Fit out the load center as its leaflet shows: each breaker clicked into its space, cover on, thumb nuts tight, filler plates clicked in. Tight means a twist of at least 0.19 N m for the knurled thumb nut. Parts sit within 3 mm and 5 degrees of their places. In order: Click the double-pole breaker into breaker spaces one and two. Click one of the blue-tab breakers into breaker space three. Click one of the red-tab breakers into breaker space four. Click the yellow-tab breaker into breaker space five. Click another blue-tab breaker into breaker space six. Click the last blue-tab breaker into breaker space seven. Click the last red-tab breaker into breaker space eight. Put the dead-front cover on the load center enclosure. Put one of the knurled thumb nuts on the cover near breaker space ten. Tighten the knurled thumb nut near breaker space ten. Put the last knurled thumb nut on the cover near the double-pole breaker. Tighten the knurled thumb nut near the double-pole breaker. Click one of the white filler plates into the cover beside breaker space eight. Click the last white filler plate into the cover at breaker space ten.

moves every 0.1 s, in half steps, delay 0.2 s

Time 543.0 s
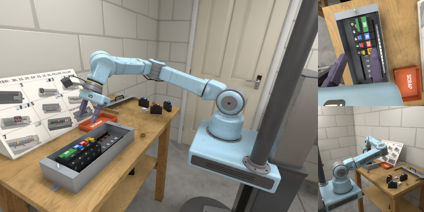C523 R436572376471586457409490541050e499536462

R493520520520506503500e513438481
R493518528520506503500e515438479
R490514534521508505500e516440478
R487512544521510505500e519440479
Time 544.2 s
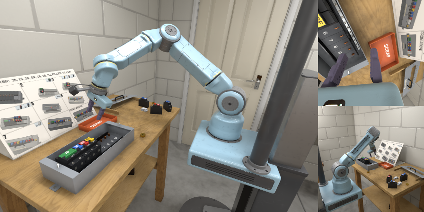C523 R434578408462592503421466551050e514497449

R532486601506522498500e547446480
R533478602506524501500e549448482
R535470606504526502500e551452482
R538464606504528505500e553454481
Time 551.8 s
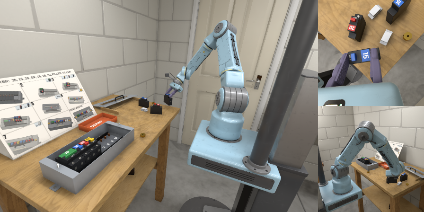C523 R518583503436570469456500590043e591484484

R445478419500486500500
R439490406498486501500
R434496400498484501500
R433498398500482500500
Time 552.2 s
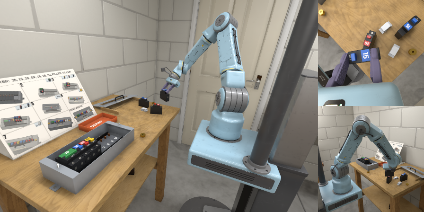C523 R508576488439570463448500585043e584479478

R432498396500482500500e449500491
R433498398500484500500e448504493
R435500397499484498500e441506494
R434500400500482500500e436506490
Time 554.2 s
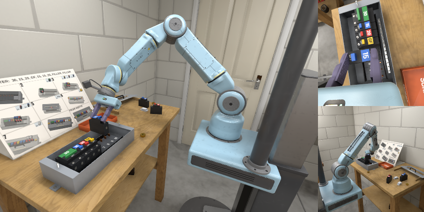C523 R441578385470569435409500542043e515493443

hold
hold
hold
R501504502
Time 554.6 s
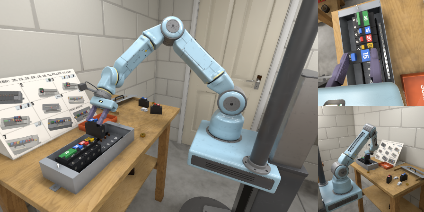C523 R440578383470570435409499541043e515494442

R498512501
R498522501
R498530501
R500536500
R500538500
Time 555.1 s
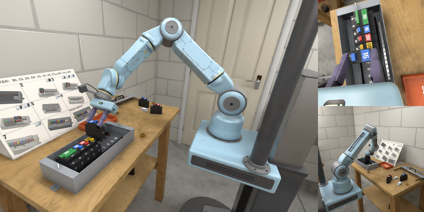C523 R439582383470570435409500541043e513497443

R499534498499500498500
R499532498
R499526498
R502522499
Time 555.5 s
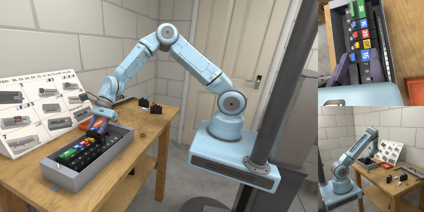C523 R439590383470569434409500541043e509502445

R500520500
R500520500
R500516500
R500512500
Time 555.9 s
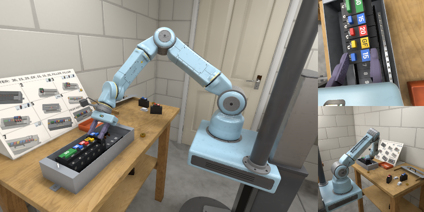C523 R439595383471569434409500541043e507506447

R500512500
R500512500
R500510500
R500506500
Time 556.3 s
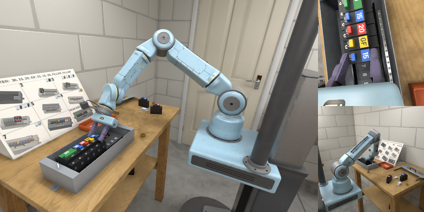C523 R439596383470569434409500541043e506506447

R500504500
R498500501
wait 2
R498500501500500500514
R498500501500500500507
R497500502
hold
R500494500
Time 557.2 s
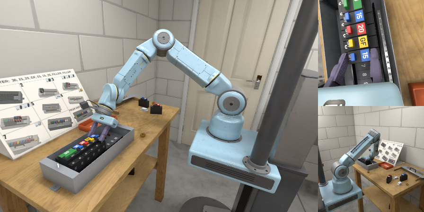C523 R439596383470569434409500541050e506506447

R500486500
R499474506504498502500
R499464513509496509500
R500458524517492517500
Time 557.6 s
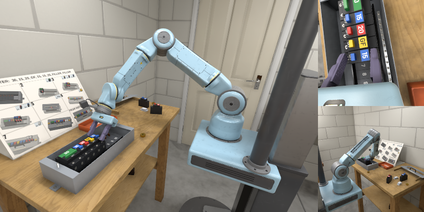C523 R439594383470570434409500541050e508504446

R498458538527488523500
R498462551537482530500
R498464558542480534500
R499466563545480534500
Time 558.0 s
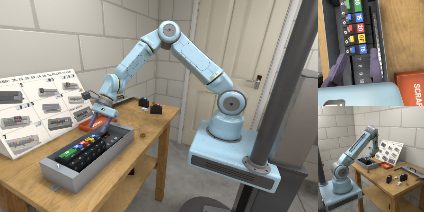C523 R438585390465574443407481533050e515494443

R497466564546478533500
R499466563548476532500
R498464566550478528500
R499464563550478525500
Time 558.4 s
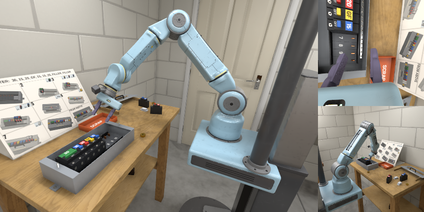C523 R438578403453580463413451506050e524484439

R499464560550478525500
R499464563551478522500
R500462564554478520500
R503466562555478517500
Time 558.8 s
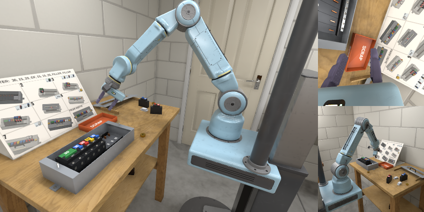C523 R438570417441579484427439470050e531477432

R510470565552478514500
R522478568552474507500
R536486570550470498500
R550492572550468493500
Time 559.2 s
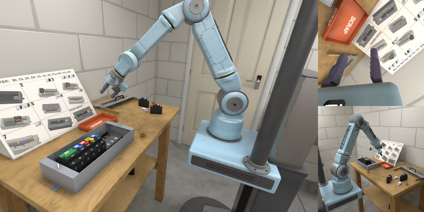C523 R439563431433574503442450436050e537473425

R559498574546466489500
R561502574547464486500
R560502575545464484500
R559504571543464481500
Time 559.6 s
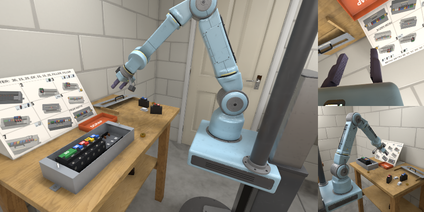C523 R450561447435575513460482410050e545469428

R558506569543464478500
R552512568542468472500
R544518564540470466500
R534524560536474461500
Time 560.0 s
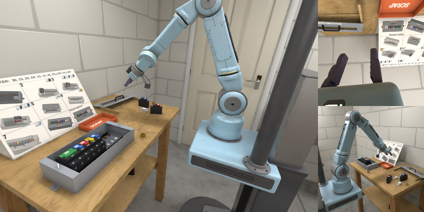C523 R463562462442578522487517402050e550467432

R528530559533476456500
R526532556530478453500e468518524
R526532556529478452500
R525530554526476451500
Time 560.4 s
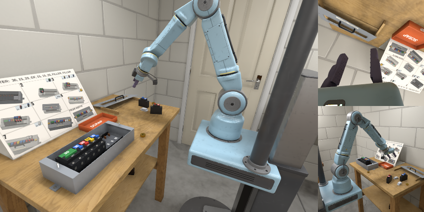C523 R470568475461586534515542410050e545470435

R525532554525476450500
R526530556522478449500
R527530554521476447500
R526530556520476446500
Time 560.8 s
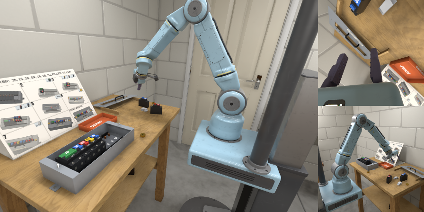C523 R476575487486588546547547425050e536475439

R525528554517478445500
R525528554514478445500
R526528553512480445500
R523524548509482449500
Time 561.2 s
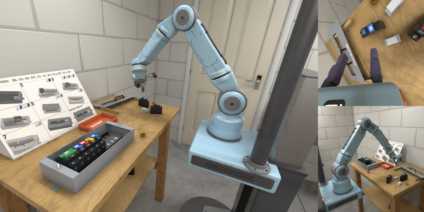C523 R481581499512581557575531441050e525484442

R519520540507486455500
R514514529505490469500
R507508517501494482500
R505504506501498492500
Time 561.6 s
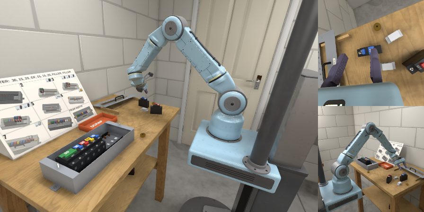C523 R486586509532569565588504452050e517492445

hold
R500500500
R500498500500500500500
hold
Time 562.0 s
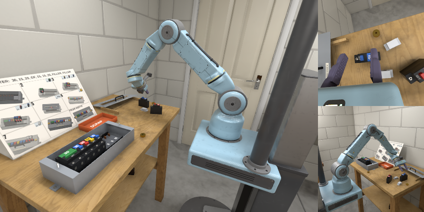C523 R486587510534567566589500454050e516494445

R500500500
R500506500
R500512500
R500522497500502500500
